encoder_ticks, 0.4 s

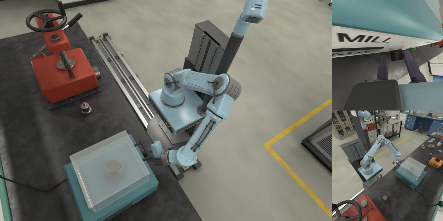R joints -93 48 -48 108 -50 56 49, 429 320 47, 65 -56 -51, -2 -69 73, 32. Torso joints 431. Base. Camera 595 599 923, -36 -44 -82, -84 53 9
989,2589,1502,3279,1476,2683,2608,32,431,0,0,2048

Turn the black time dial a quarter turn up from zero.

990,2583,1497,3290,1471,2672,2612,28,431,0,0,2048
